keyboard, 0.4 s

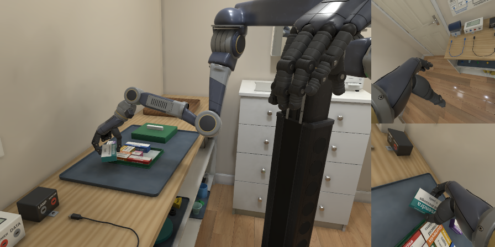R -299 457 977, -1 100 0, -97 -1 -23, 51, tips 15 13 124, 24 78 126, 6 79 125, -10 40 58, -21 40 53. L 169 82 362, 0 100 0, 88 0 47, 96, tips 15 12 123, 21 -106 124, 4 -106 125, -12 -107 122, -28 -104 102. Base. Camera 542, 0 33 94, 100 0 0

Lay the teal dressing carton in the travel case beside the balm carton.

R> d70 w45 e12 x14 ring -1 2 -1
